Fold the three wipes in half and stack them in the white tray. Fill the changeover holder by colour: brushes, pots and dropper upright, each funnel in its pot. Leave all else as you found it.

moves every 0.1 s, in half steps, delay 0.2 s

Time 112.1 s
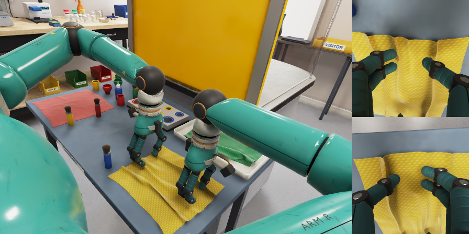C531 R526610348498600498430497428029t500476645i512523647m488523647e572550289 L492609378498600498570503571036t500526645i512472646m488472646e433540420

R499508498t500506499i500495499m500495499 L500510500
R500512500t500501500i500499500m500499500 L500512500
R501514502t500504499i500497499m500497499 L500514500
R500514500t500497501i500501501m500502501 L500514500
R500516500 L500514500
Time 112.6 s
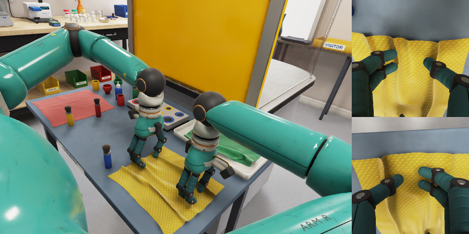C531 R526612348498600498430497428021t500481644i512520646m488519646e572552289 L492611378498600498570503571040t500529645i512472646m488472646e433541421

R500512500 L500510500
L500506500
Rt500497501
Ri500501500
Rt500498501i500499500m500500501
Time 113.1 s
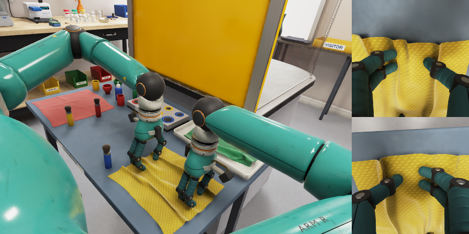C531 R526614348498600498430498428023t500480645i512520646m488520646e572553289 L492613378499600498570502571040t500529645i512472646m488472646e433542421

Rt500503501i500495500m500496500 Lt500496500i500504500m500505500
Rm500495500
Rt500504501i500495500m500495500 Lt500495500i500504500
Rt500505500i500495500m500495500 Li500504500m500505500
Rt500505500i500495500m500495500 Lt500501500i500504500
Rt500506500i500495500m500495500 Li500504500m500504500
Ri500495500m500495500 Li500504500m500505500
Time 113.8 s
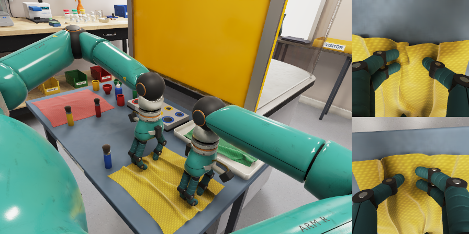C531 R526614348499600499430498428016t500482646i512515647m488516647e572552289 L493613378499600499570502571034t500527646i512476646m488477646e433542421

Rt500507499i500495500m500495500 Li500504500
Rt500508499i500495500m500494500 Li500505500m500505500
Ri500495500m500494500 Li500505500m500505500
Rt500502499i500495500m500494500 Li500505500m500505500
Rt500502499i500495500m500494500 Li500505500m500505500
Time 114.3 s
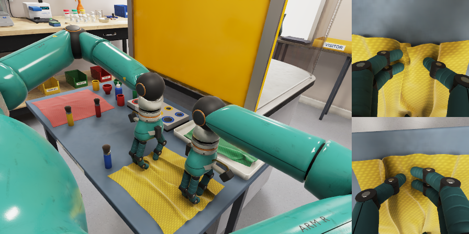C531 R526614349499600499430499428005t500485646i512508647m488508647e572552289 L493613378499600499570502571029t500528645i512481646m488483646e433542421

Rt500504498i500499499m500498499 Li500505500m500505500
Rt500509497i500498498m500497498 Li500505500m500506500
Rt500512496i500496497m500495497 Li500505500m500506499
Rt500511496i500496498 Li500505500m500502499
R499506496498500501500 Li500505500
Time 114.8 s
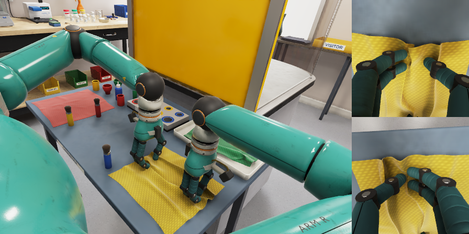C531 R526614348499600499430498428000t500486646i512503646m488502646e572552289 L492613378498600498570502571024t500529645i512488647m488487647e433542421

Li500506500
Li500506500
Li500502499
Lt500496499i500504498m500503499
Lt500492498i500506497m500506498
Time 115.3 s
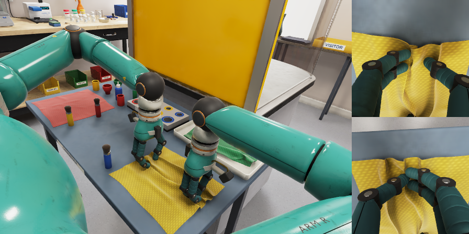C531 R526614348499600499430498428000t500490645i512501645m488502646e572553289 L492613378498600498570503571021t500529645i512493648m488489647e433542421

Lt500492498i500506497
hold
Lt500495499i500503499m500503499
Lt500496500
Li500502500
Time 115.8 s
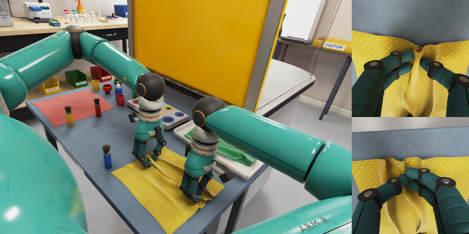C531 R526614348499600499430498428000t500490645i512501645m488502646e572553289 L493614378498600498570502571008t500522644i512500644m488495645e433542421

Li500502500m500502500
L499504498t500496500i500502500m500503500
Lt500496499i500502500
Lt500495499i500502500
Li500502500m500502500
R500506497 Lm500502499
Lt500496499i500502499m500503499
hold
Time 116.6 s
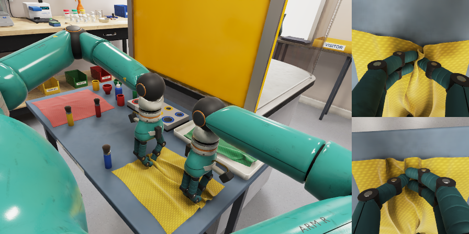C531 R526614348499600499430498428000t500490645i512501645m488502646e572553289 L493614378499600498570502571002t500519644i512503645m488498645e433542421

hold
Li500502500
hold
L499504498
Lt500496499
Lm500501500
hold
Li500502499
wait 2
R502498499
R503490500t500505498i500502500m500500499
R503488503t500499500i500507501m500506500
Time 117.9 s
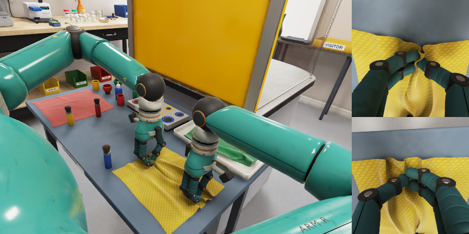C531 R526614348498600499430498428000t500490645i512501645m488502646e572552289 L493614378499600498570502571000t500518644i512504645m488501644e433542421

Rt500497501i500510502m500508501
R501498502t500492501i500511502m500511501
Rt500495501i500507501m500507501
R501500502502500499500t500494500i500507500m500507500
R501500502m500504500
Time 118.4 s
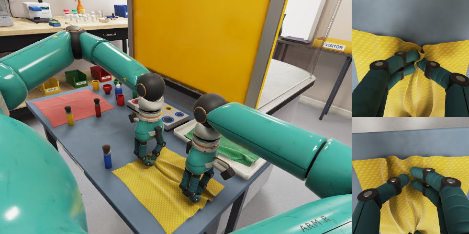C531 R526612348498600498430497428004t500488645i512510646m488510647e572552289 L493614378498600498570502571000t500518644i512504645m488501644e433542421

Rt500496500i500505500m500505500
Rt500496500i500504500m500504500
Rt500496500i500504500m500504500
R501500502502500499500t500496500i500504500m500504500
Rt500497500i500504500m500504500
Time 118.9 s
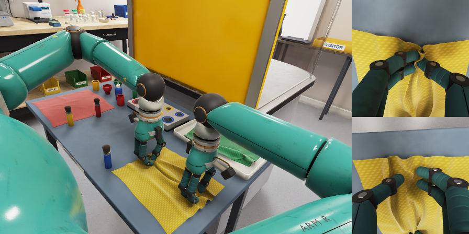C531 R527612349499600499430498428020t500480645i512518646m488518647e572552289 L493614378498600498570502571000t500518644i512504645m488501644e433542421

R500500500
hold
R500504500t500499500
R500506500
R500508500
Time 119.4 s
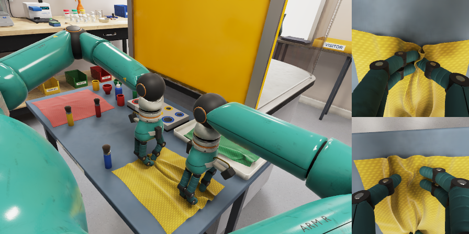C531 R527612349500600499430499428028t500477645i512522646m488523647e572552289 L493614378498600498570502571000t500518644i512504645m488501644e433542421

R500510500
R500512500
hold
hold
Rm500499500
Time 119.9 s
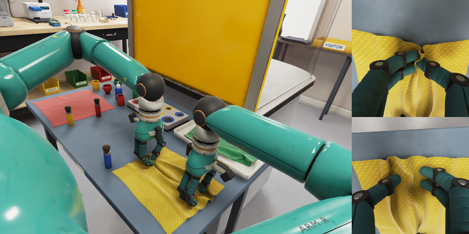C531 R527614349500600500430499428029t500476645i512522646m488523646e572553289 L493614378498600498570502571000t500518644i512504645m488501644e434542421

Rt500504500i500495500m500495500
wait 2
Rt500505500i500495500m500499500
Rt500505500i500495500
Rt500501500
Ri500495500m500499500
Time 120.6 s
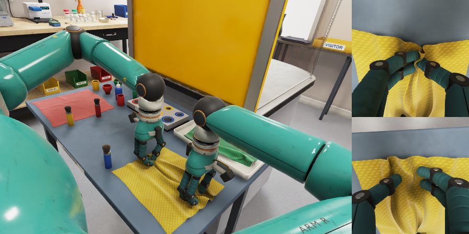C531 R527614349500600500430499428025t500478646i512517646m488522647e572553289 L493614378498600498570502571000t500518644i512504645m488501644e434542421

Ri500495500
Ri500495500
Ri500495500
Ri500495500
Ri500494500
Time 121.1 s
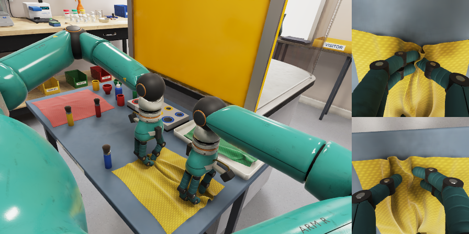C531 R527614349500600500430500428021t500478646i512510647m488522647e572553289 L493614378499600498570502571000t500518644i512504645m488501644e434542421

Rt500503499i500498499m500498499
Rt500507498i500495498m500495499
Rt500509497i500493497m500493498
hold
Rt500505499
Ri500494498m500498500
Rt500502500m500498500
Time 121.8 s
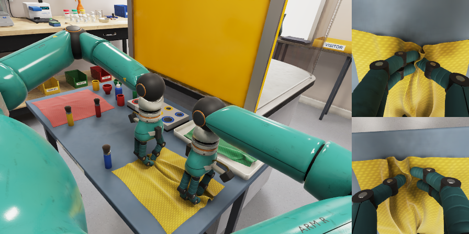C531 R526614349499600499430499428008t500486643i512507646m488516645e572553289 L493614378499600498570502571000t500518644i512504645m488501644e434542421

Rt500500502i500502501m500499502
Rm500498501
Rt500501502
Rt500502501m500496501
Rt500503501
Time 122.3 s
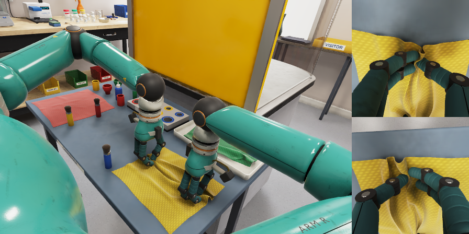C531 R527614349499600499430499428005t500489645i512507646m488515646e572553289 L493614378498600498570502571000t500518644i512504645m488501644e434542421

Rt500504500m500501500
Rt500505500m500500499
Rt500506499
Rt500502499i500499500m500497499
Rt500504498i500496499m500495499
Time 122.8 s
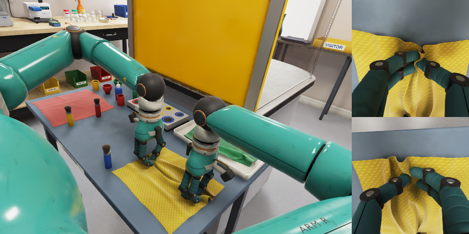C531 R527614349500600500430500428003t500491646i512508646m488516647e572553289 L493614378498600498570502571000t500518644i512504645m488501644e434542421

Rt500507496i500494497m500493498
Rt500507497i500494498
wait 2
R500500497 L499500498
R502496496 L500494497500500500500
R502492496 L503490497
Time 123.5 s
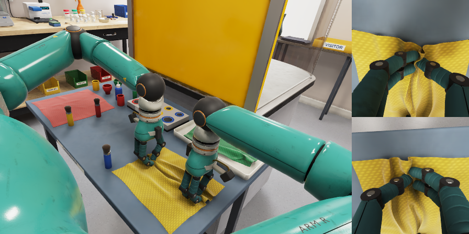C531 R527614349500600500430500428000t500494644i512506646m488510645e572553289 L493614378498600498570502571000t500518644i512504645m488501644e434542421

R502488499 L504486499502498499500m500501500
R502486499 L504486499
R502484499502498499500 L503484500t500497500
R502484499 L503484500
R503484500 L504482502502498499500m500501500
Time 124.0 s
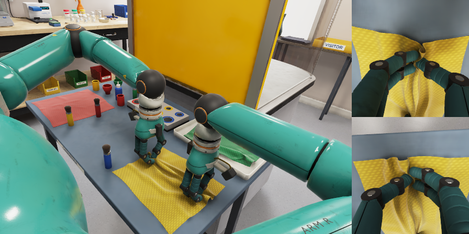C531 R527612348500600499430499428000t500494644i512507646m488510645e572552288 L493611378499600499570501572000t500517643i512504645m488502644e434541420

R503482500 L504482502t500497499
R502480499 L503482500m500502500
R502480499t500505498e497482500 L503480500t500496499
R503478500 L504478502
R504476502 L505476503
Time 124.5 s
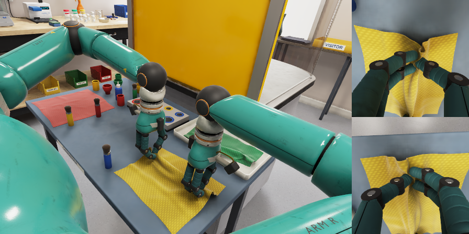C531 R528606348500600500431500428000t500494644i512507646m488510645e572548287 L494606378500600500569501572000t500516644i512503645m488502645e434538420

R504474502m500498500 L507474502m500502499
R503474503 L507472502
R504472505i500494498 L505472503
R505470506t500506498 L504472505e496480495
R507470505 L507470505
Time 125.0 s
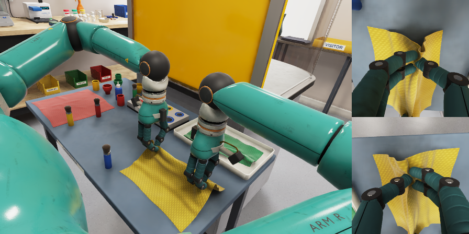C531 R529600348500600500431500428000t500494645i512507646m488509645e572545287 L496599378500600500569500572000t500516644i512503645m488502645e434535419

R505472503 L507470505
R504472505t500506497m500498499 L505474506
R506472508i500493497 L505474506
R506474508 L505474506
R506476508 L508474506
